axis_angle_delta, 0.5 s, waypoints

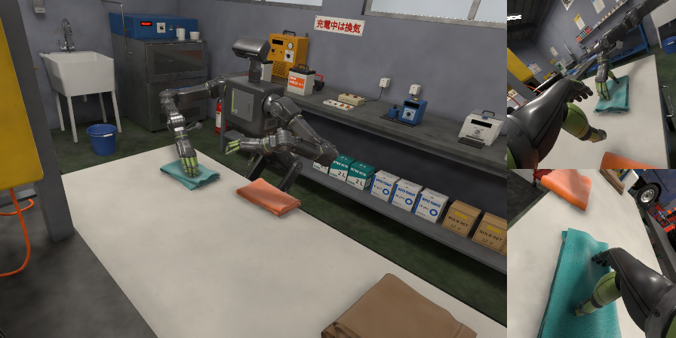R 470 65 832, -1 0 -100, 20 98 0, 96, tips 15 -13 123, 21 106 124, 4 107 125, -13 107 122, -28 104 102. L 383 292 955, 17 -45 -88, -51 72 -47, 80, tips 15 1 124, 21 -93 125, 4 -94 125, -13 -95 122, -28 -96 107. Base. Camera 1216 1151 1549, -65 -60 -47, -71 70 8

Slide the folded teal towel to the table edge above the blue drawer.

right position: 0.0 0.1 -0.4; thumb: 0.0 0.0 0.1; index: 0.0 0.1 0.0; middle: 0.0 -0.1 0.0; ring: 0.0 0.0 0.0; little: 0.0 0.0 0.0
left gripper: 8.0; thumb: 0.0 0.0 0.0; index: 0.0 0.0 0.0; middle: 0.0 0.0 0.0; ring: 0.0 0.0 0.0; little: 0.0 0.0 0.0
base: 0.0 0.0 0.0
